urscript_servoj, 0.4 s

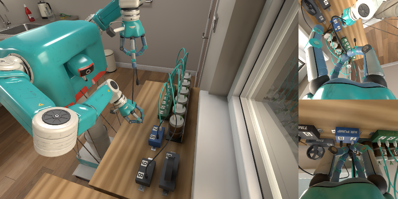R joints 76 40 -90 124 36 -82 58, 430 -102 127, 58 6 -81, 50 76 42, 5, tips 0 -7 121, 14 0 123, 0 11 121, -5 0 120. L joints 119 23 -74 70 116 -97 96, 412 -44 427, 1 -2 -100, -94 -35 0, 0, tips 0 6 111, 75 0 122, 0 -6 111, -76 0 122. Torso joints 472. Base. Camera 628 -539 672, -24 72 -66, 96 29 -4
servoj([1.3298, 0.7062, -1.5753, 2.1688, 0.6290, -1.4238, 1.0171]) # right
rq_move(246) # right
set_thumb([0.000, -0.007, 0.121]) # right
set_index([0.014, 0.000, 0.123]) # right
set_middle([0.000, 0.011, 0.121]) # right
set_ring([-0.005, 0.000, 0.120]) # right
servoj([2.0692, 0.3931, -1.2830, 1.2299, 2.0326, -1.7004, 1.6790]) # left
rq_move(255) # left
set_thumb([0.000, 0.006, 0.111]) # left
set_index([0.075, 0.000, 0.122]) # left
set_middle([0.000, -0.006, 0.111]) # left
set_ring([-0.076, 0.000, 0.122]) # left
set_torso([0.472])
set_base([0.000, 0.000, 0.0000])

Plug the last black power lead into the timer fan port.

servoj([1.3250, 0.6036, -1.5803, 2.1514, 0.6008, -1.5113, 1.0695]) # right
rq_move(255) # right
set_thumb([0.000, 0.012, 0.108]) # right
set_index([-0.017, 0.000, 0.101]) # right
set_middle([0.000, -0.017, 0.102]) # right
set_ring([0.018, 0.000, 0.101]) # right
servoj([2.1067, 0.4119, -1.2488, 1.2009, 2.0573, -1.7610, 1.6491]) # left
set_thumb([0.000, -0.001, 0.105]) # left
set_index([0.076, 0.000, 0.122]) # left
set_middle([0.000, 0.005, 0.102]) # left
set_ring([-0.075, 0.000, 0.122]) # left
